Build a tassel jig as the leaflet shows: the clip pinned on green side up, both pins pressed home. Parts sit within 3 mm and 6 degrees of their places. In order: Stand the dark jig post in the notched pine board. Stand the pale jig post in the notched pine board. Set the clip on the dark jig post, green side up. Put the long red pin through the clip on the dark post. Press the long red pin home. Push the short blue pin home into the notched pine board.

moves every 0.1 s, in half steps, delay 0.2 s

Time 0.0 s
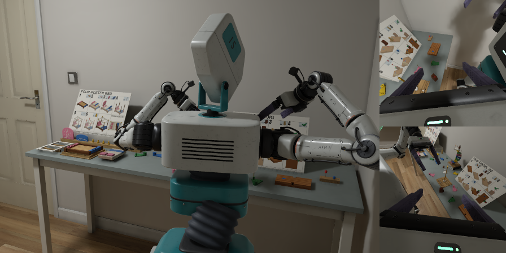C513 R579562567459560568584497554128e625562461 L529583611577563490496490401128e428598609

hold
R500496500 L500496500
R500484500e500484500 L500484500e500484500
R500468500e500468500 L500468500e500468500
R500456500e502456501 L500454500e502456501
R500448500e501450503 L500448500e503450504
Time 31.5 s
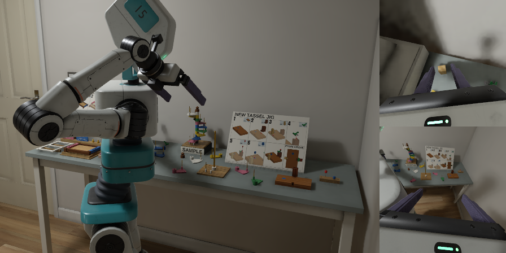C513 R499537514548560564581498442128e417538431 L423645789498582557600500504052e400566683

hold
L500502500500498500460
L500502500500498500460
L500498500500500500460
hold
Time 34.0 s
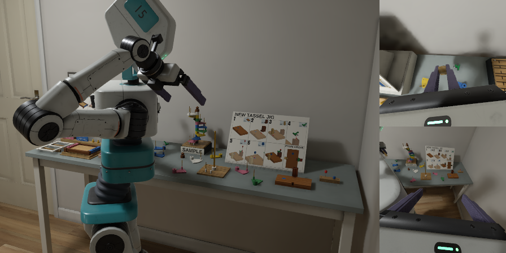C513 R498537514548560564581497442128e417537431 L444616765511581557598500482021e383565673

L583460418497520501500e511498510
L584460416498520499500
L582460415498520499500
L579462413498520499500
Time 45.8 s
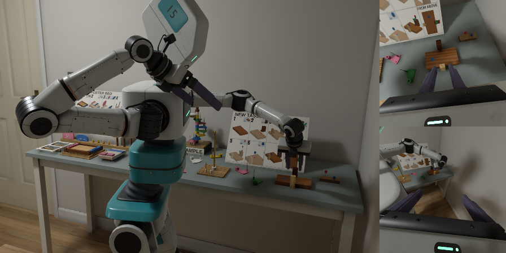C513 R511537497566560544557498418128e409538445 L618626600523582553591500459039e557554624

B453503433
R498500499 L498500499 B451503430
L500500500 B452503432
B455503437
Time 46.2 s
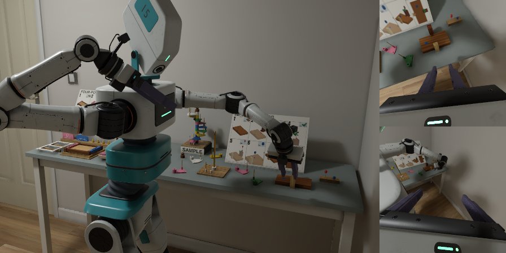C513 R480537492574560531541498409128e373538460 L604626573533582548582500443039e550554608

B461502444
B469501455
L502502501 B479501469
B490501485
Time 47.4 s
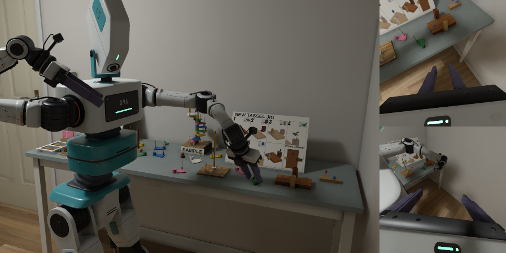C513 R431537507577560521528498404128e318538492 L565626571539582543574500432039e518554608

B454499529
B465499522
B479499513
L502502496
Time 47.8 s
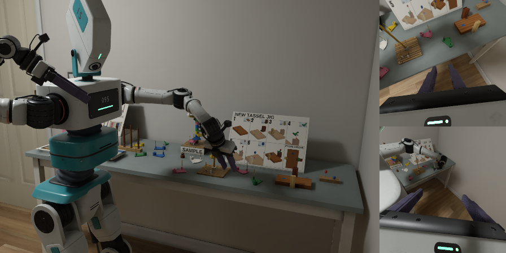C513 R416537519575560528537497407128e305538493 L544626596535582546580500440039e493554630

hold
L504504497
hold
hold
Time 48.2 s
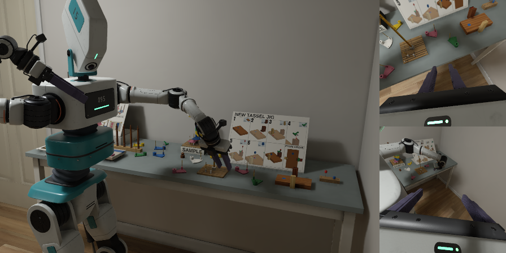C513 R415537520574560529539498408128e302538493 L541626598534582547581500441039e487554633

hold
hold
L491490524497508501500
L479480550496516505511
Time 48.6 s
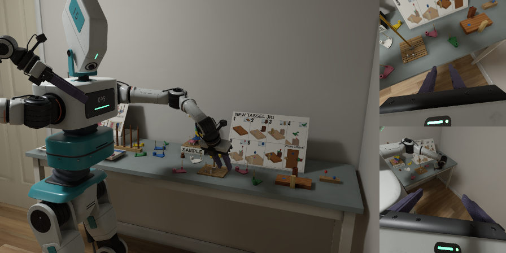C513 R415537520574560529539498408128e302538493 L541626598534582547581500441039e487554633

L468474576493522506500
L462472590492526507500
L457476599494528508500
L454480602494526508500
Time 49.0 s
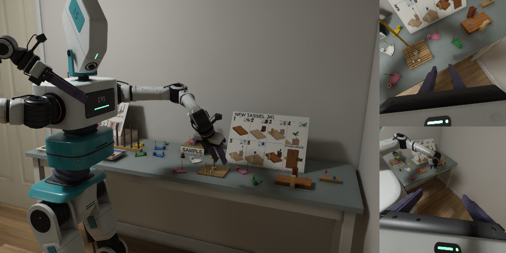C513 R415537520574560530539498408128e302538493 L536622611538584539572500431040e486551650

L453484604496526509500
L453484604496524509500
L453486604496524509500
L453488604496524509500
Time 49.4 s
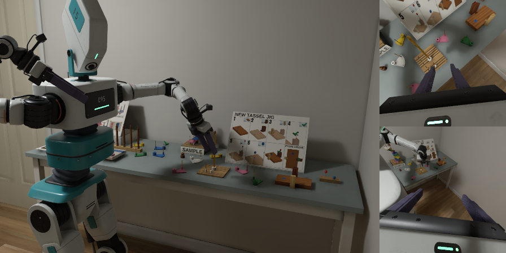C513 R415537520574560530539498408128e302538493 L526617633540588527556500417050e475548681

L453488604498524510500
L452488606498522510500
L452490606498522508500
L454488607498524508500
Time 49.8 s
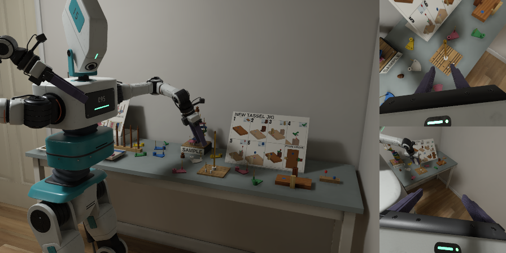C513 R415537520574560530539498408128e302538493 L515614656538591516540500408050e452549705

L452490606498524508500e376528532
L452490606498524508500e384530520
L452492606499524511500e403524509
L452492606499524511500e418520501
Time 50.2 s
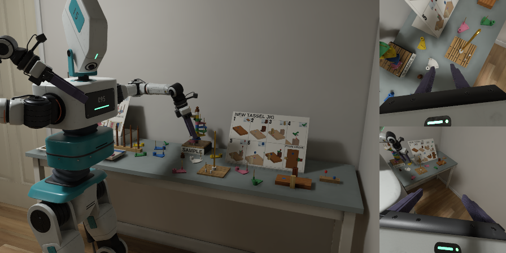C513 R415537520574560530539498408128e302538493 L505612679535593508523499403050e423554717

L452492606500524509500e428516497
L452492606502526510500e440512496
L449492607502526510500e456508495
L452492606502524510500e467504495
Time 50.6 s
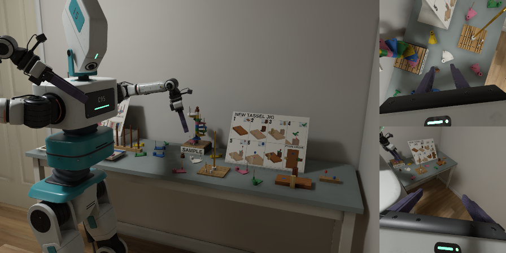C513 R415537520574560529539497408128e302538493 L493610705529596500502499400050e401560717

L452496606503524508500e478502496
L451500607503526508500e486498498
L451506607502526510500e496490500
L451512607504524511500e504488502
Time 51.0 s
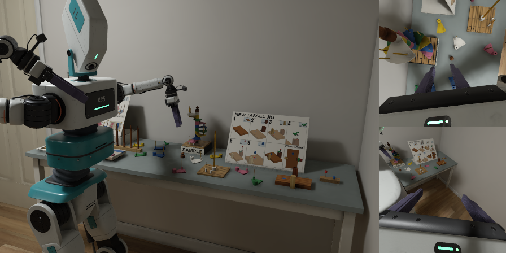C513 R415537520574560530539498408128e302538493 L482609729522597496483499401050e395560716

L453524604506524510500e510492502
L455538600505526509500e521496503
L459558591505524509500e525498503
L464576580506522507500e528506502
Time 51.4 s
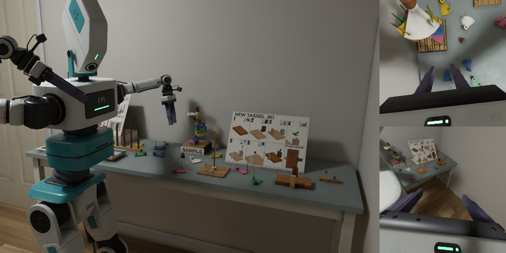C513 R415537520574560530539498408128e302538493 L472612749516599494467499405050e397559717

L474582563506518505500
L481580549506516505500
L485570537505512504500
L489554528505508503500
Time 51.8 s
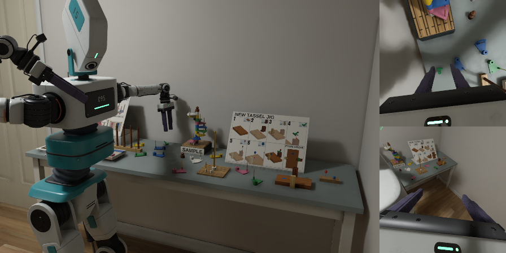C513 R415537520574560530539497408128e302537493 L465629765510599494454499411050e403559717

L492536521504506502500
L496522514502504501500
L499510506502502501500
hold
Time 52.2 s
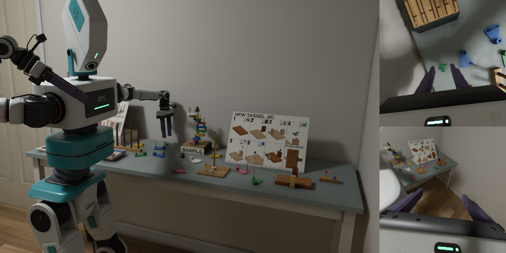C513 R415537520574560529539497408128e302538493 L463639771508600495448500415050e409561718

L500500500
hold
hold
hold
hold
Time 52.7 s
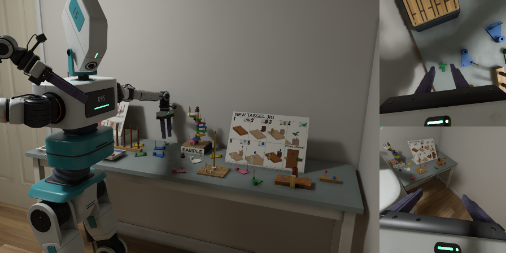C513 R415537520574560529539498408128e302537493 L463640771507600496447500415050e409561718

hold
hold
L501500498
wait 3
L503520499500504500500
L505540498500506500500
L505544498e514522498
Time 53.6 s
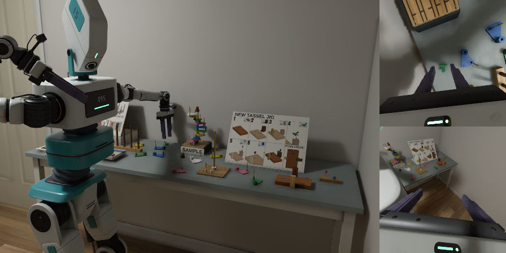C513 R415537520574560529539498408128e302537493 L463640771507600496447500415050e409561718

L503540499500502500500
L501532498
L503522499
L501512498
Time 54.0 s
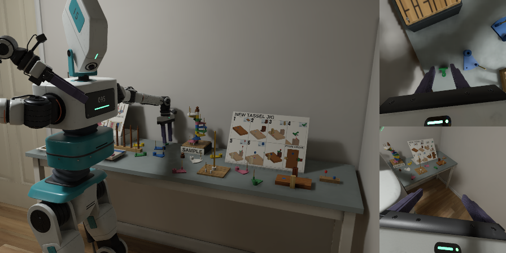C513 R415537520574560529539497408128e302538493 L464649770507600495445500417050e412565717

L500504500
hold
hold
L500500500500500500460
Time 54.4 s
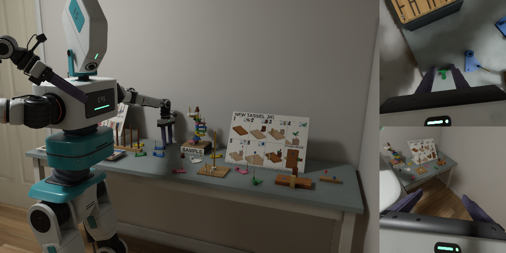C513 R415537520574560529539498408128e302538493 L464652770507600495445500417050e413566717

L500500500500500500460
L500500500500500500460
hold
L500500500500500500460
L500500500500500500490
L500500500500500500490
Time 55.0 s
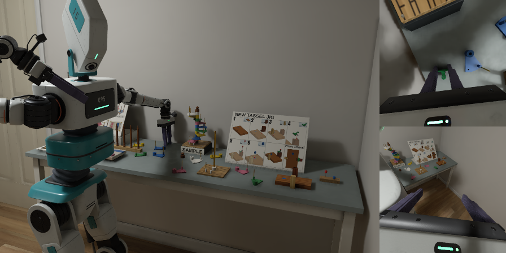C513 R415537520574560529539497408128e302538493 L464652770507600495445500417031e413566717

L500500500500500500490
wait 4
L500486500
L501470494498500499500
L507456470497500496500
L516444443496500494500
L524438421494500490500e436492499
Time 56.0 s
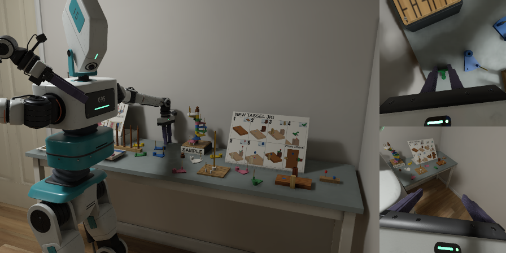C513 R415537520574560529539497408128e302538493 L464648769508600495445500417031e409564717

L528440405492500489500e441502494
L530444399492500489500e451506492
L531444397489500490500
L532444396489500490500
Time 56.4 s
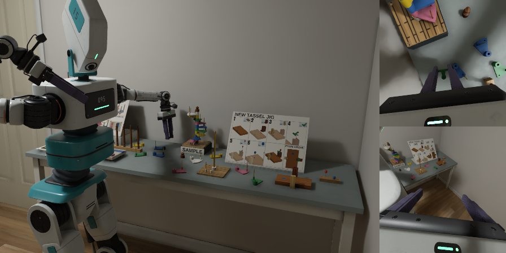C513 R415537520574560529539497408128e302538493 L469635751515599492445501417031e395563716

L530444395491500491500e478506494
L529444397492502489500
L531444397490502489500
L532446396489500490500
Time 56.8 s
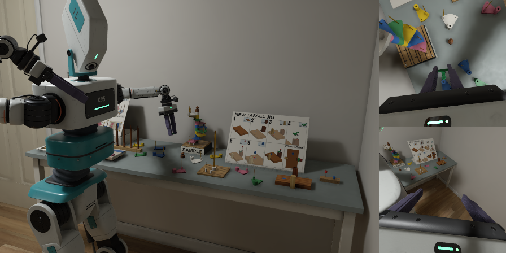C513 R415537520574560529539497408128e302538493 L476622729522597487445501416031e389563715

L532446396491500491500e506508501
L532444396492500489500e514508502
L531444397492500489500e522504504
L530446399491502491500
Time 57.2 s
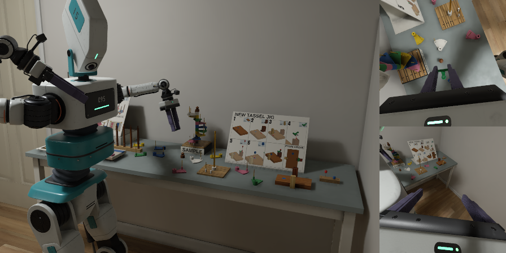C513 R415537520574560529539497408128e302538493 L482611709528594482445501416031e390563715

L530444399491502491500
L531444397494500490500
L529446397494500490500e551492509
L531446397492500489500e561494507
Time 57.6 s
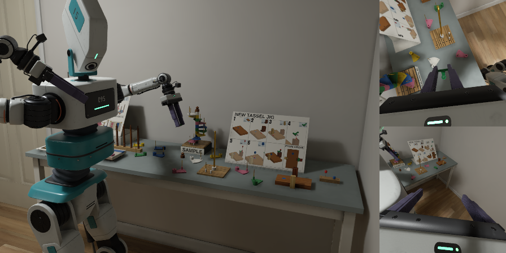C513 R415537520574560529539497408128e302538493 L489599686535591477445500417031e396563716

L531446402492500489500
L529450407492502489500
L524458416492502489500
L519466432493500492500
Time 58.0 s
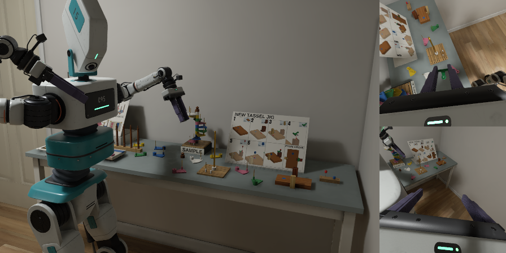C513 R415537520574560529539497408128e302538493 L496585661542586473445500417031e413558718

L516472448494500493500
L511480463
L507488477
L502496490498500499500
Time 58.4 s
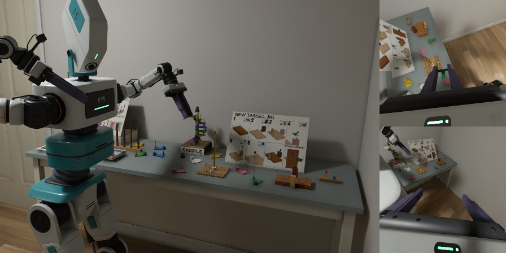C513 R415537520574560529539497408128e302538493 L500579648547583469445500417031e420555717

hold
L500500500
hold
B501500500
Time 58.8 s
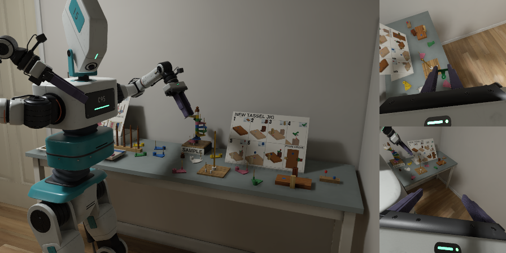C513 R415537520574560529539497408128e302538493 L500577645548582468445500417031e423554717

B505500500
B512500500
B522500500
B531500500
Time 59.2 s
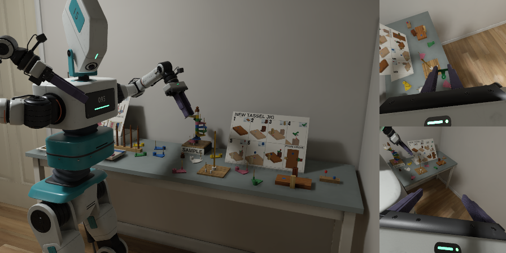C513 R415537520574560529539497408128e303538492 L501577645548582468445500417031e424554717

B538500500
B545500500
B552500500
B557500499
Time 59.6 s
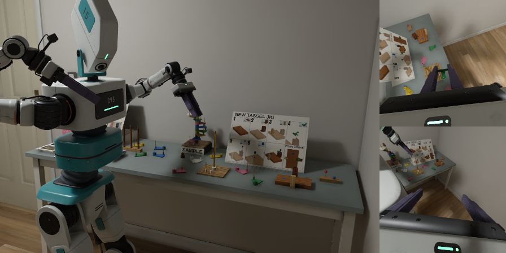C513 R427537516574560529539497408128e315538488 L513577641548582468445500417031e436554713

B561500499
B565500500
B568500500
B568500500
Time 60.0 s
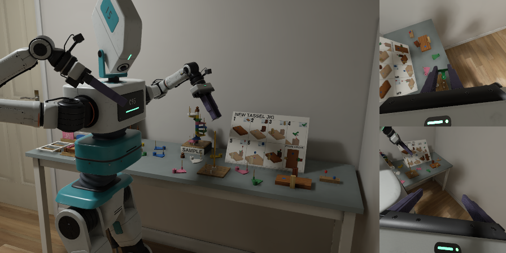C513 R454537507574560529538497408128e345538478 L540577632547582468444500417031e466554702

B568500500
B567500500
B565500500
B561500500
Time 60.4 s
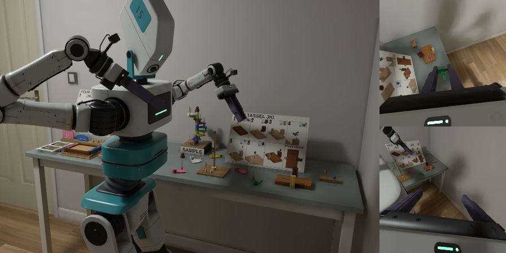C513 R479537498574560529538498408128e366538471 L565577623547582468444500417031e488554695

B556500499
B551500499
B545500500
B537500500
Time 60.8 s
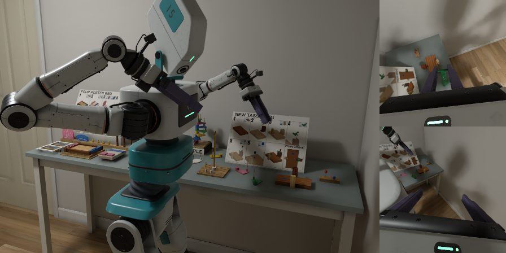C513 R505537489574560529538498408128e392538462 L591577614547582468444500417031e514554686

B529500500
B521500500
B512500500
hold
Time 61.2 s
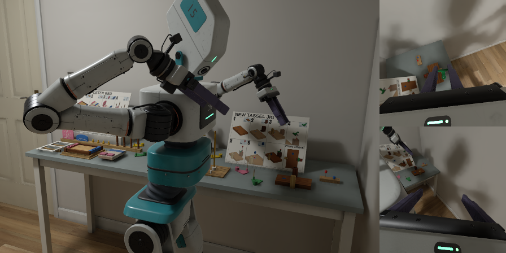C513 R522537484574560529538498408128e408538457 L608577608547582468444500417031e530554681

hold
hold
hold
hold
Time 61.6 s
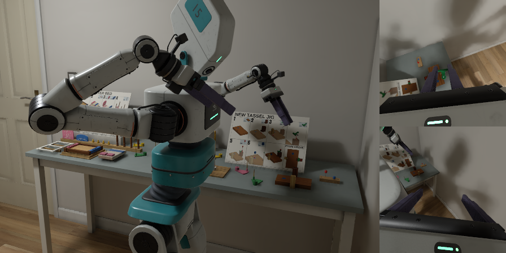C513 R524537483574560529538498408128e411538456 L610577608547582468444500417031e533554680

hold
hold
L508522511501516503500
L519544520505534504500
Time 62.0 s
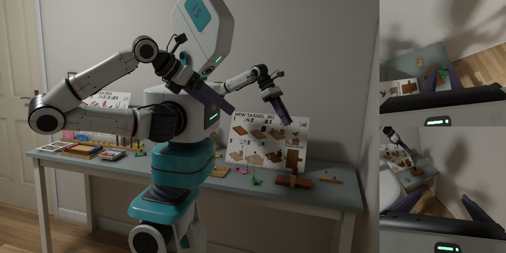C513 R524537483574560529538497408128e411538456 L610577608547582468444500417031e533554680

L527558528506546505500
L527566533506550505500
L526568534508554506500
L526566534509554504500
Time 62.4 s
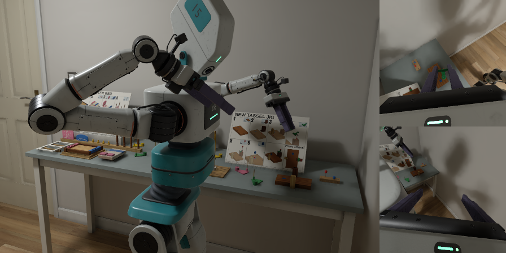C513 R524537483574560529538497408128e411538456 L615587612534585459424499435031e532554680

L527566533510554502500
L526568534513554502500
L527570537513554502500
L527570537511554501500
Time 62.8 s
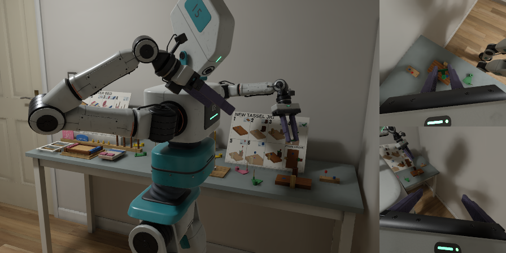C513 R524537483574560529538497408128e411538456 L620602620513588455404499471031e541552678

L526568534510552498500
L524564534511546496500
L523558531511540496500
L520552527508534497500
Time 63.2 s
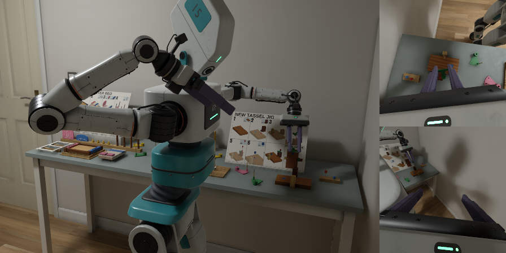C513 R524537483574560529538497408128e411538456 L626617627495591460401499510031e555551672

L517548521505524498500e534502479
L511542514504518497500e523502484
L507532508e513504491
L503524504501504498500e506502496
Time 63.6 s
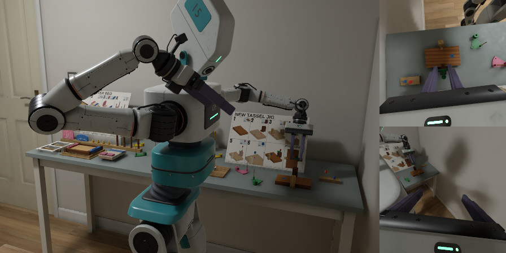C513 R524537483574560529538498408128e411538456 L630629633488593466405499533031e564552666

L501512503
hold
hold
L500500500
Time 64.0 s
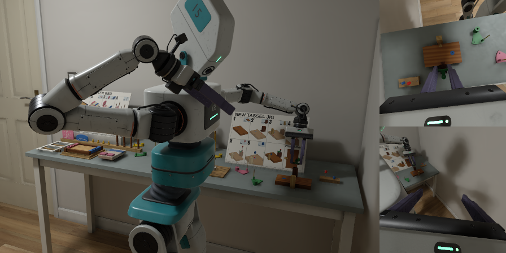C513 R524537483574560529538497408128e411538456 L631633634488594467407500536031e566552665

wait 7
L494504488
L489510477502502501500
L491512478
L495510487
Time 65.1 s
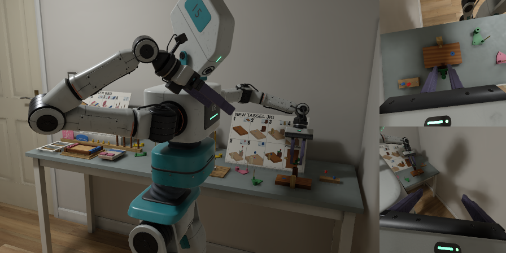C513 R524537483574560529538497408128e411538456 L629634631487594468407500536031e566552665

L498510495
L501510498
L500506500
hold
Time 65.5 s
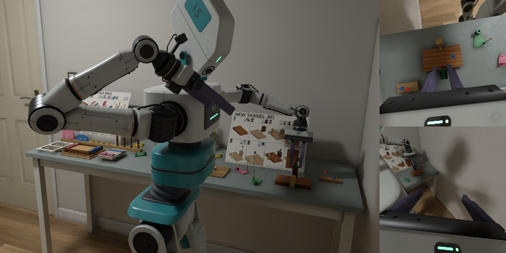C513 R524537483574560529538497408128e411538456 L629636629487594468407500537031e566553665

hold
hold
L500502500500500500514
hold
hold
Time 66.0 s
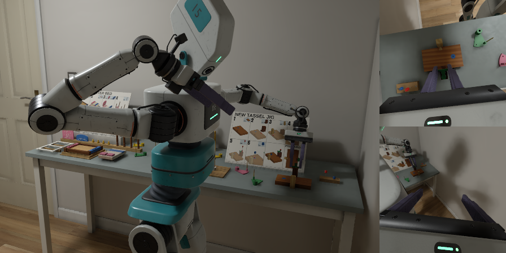C513 R524537483574560529538498408128e411538456 L629636629487594468407500537031e566553665

hold
hold
hold
L500476500
L502456501500498500500
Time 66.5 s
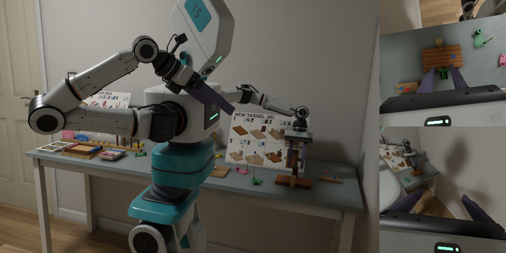C513 R524537483574560529538497408128e411538456 L629637629487594468407500537045e566553665

L507456499500486500500
L513468495497472501500
L521482492495456502500
L528494491495446502489
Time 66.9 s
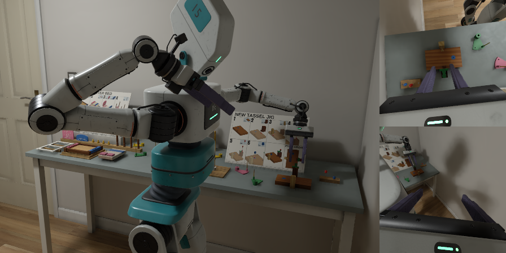C513 R524537483574560529538498408128e411538456 L630629629490594467404500530045e565552666

L528500491494444499500
L530500492494442499500
L529500494494442499500
L529502494495442497500
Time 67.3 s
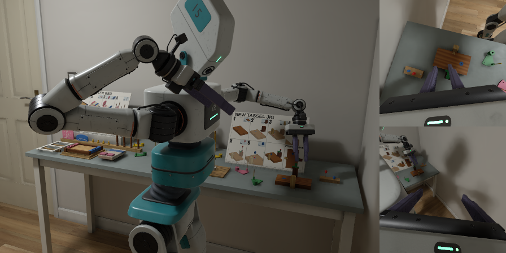C513 R524537483574560529538497408128e411538456 L637627627506592461401500484034e560552669

L529502496495442497500
L529502496495442497500
L529502496495442496500
L528502498495442496500
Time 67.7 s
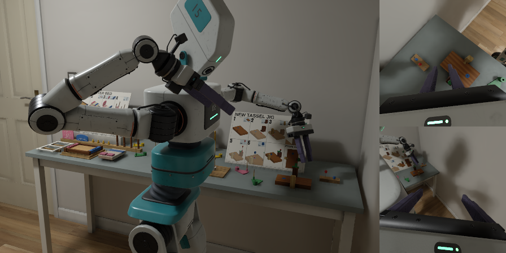C513 R524537483574560529538497408128e411538456 L643628626524590464418500443034e556552671

L527502499495442496500
L526504501496440494500
L526506501496440494500
L526504501496442494500
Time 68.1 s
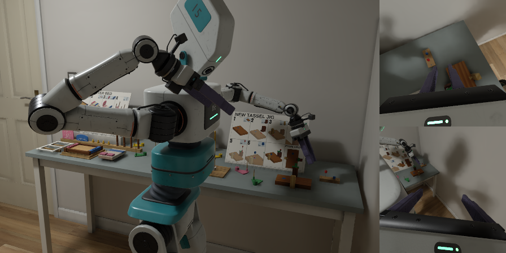C513 R524537483574560529538497408128e411538456 L649628626541588477450500413034e555552672

L526504501498442495500
L525504503499440493500e535496481
L523506502501440494500e542494476
L522504504501442494500e549498468
